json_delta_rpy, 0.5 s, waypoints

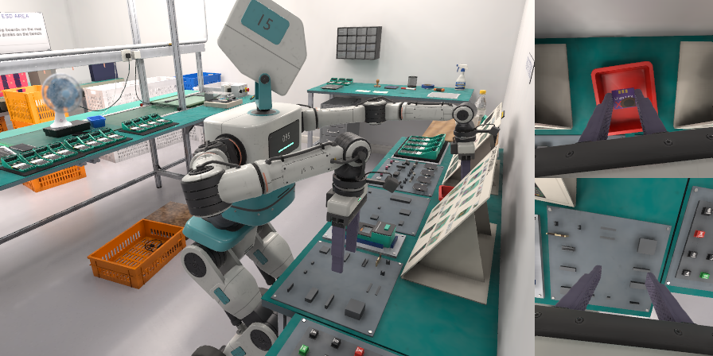R 442 -278 860, 0 0 -100, -1 -100 0, 80. L 654 380 817, 16 1 -99, 12 -99 0, 39. Base. Camera 659 -983 1361, -47 79 -39, 87 50 -3

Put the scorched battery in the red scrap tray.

{"right": {"position": {"x": 0.1, "y": 0.4, "z": 0.2}}, "left": {"position": {"x": 6.8, "y": 0.2, "z": -12.3}, "rotation": {"roll": 0.3, "pitch": -0.5, "yaw": 0.0}, "grip": 0.28}}
